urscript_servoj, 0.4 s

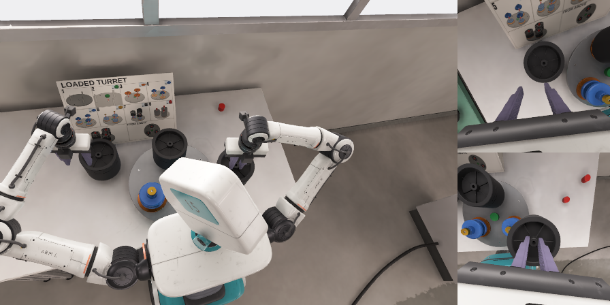R joints 133 46 -88 119 -46 104 -89, 285 -171 285, 0 -1 -100, -21 -98 1, 23. L joints 122 61 -103 98 107 -103 25, 438 346 203, 0 1 -100, -20 -98 -1, 57. Torso joints 329. Base. Camera -26 146 1196, 35 -30 -89, -28 -94 20
servoj([2.3297, 0.8007, -1.5276, 2.0745, -0.8056, 1.8090, -1.5534]) # right
rq_move(209) # right
servoj([2.1279, 1.0707, -1.7910, 1.7097, 1.8633, -1.8027, 0.4399]) # left
rq_move(141) # left
set_torso([0.329])
set_base([0.000, 0.000, 0.0000])

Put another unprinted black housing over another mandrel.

servoj([2.3265, 0.5111, -1.5327, 1.9355, -0.8038, 1.6975, -1.4446]) # right
rq_move(255) # right
servoj([2.1287, 1.0711, -1.7901, 1.7098, 1.8646, -1.8030, 0.4401]) # left
